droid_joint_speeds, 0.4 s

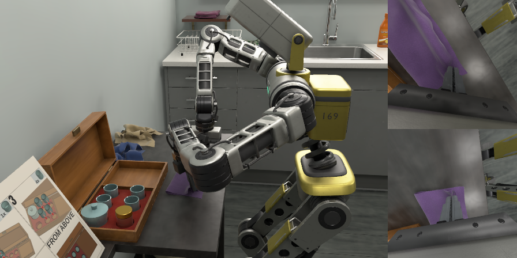R joints 115 14 -131 120 -83 49 10, 322 -57 806, 0 0 -100, -100 9 0, 2. L joints 73 48 -86 118 87 -84 -71, 337 136 806, -16 -13 -98, -64 77 0, 2. Torso joints 336. Base. Camera 178 1212 1452, 13 -91 -38, -99 -13 -3

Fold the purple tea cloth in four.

[-0.02, 0.00, -0.01, -0.03, -0.01, -0.01, -0.02, 1.00, -0.01, -0.01, -0.01, -0.04, -0.02, 0.01, -0.02, 1.00, -0.001, 0.000, 0.000, 0.000]
